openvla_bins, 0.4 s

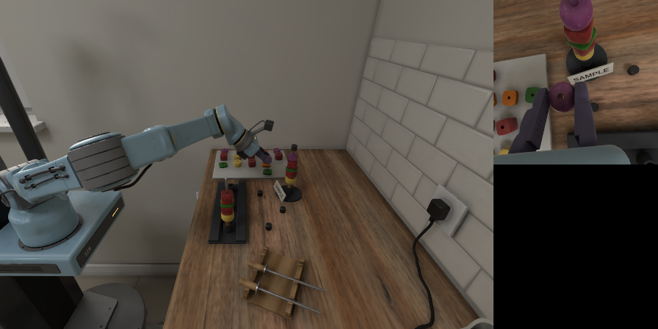R 65 -16 775, 74 55 38, 7 50 -87, 29. Camera 503, 1 -87 -50

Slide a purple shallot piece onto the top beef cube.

88 127 67 128 132 131 81
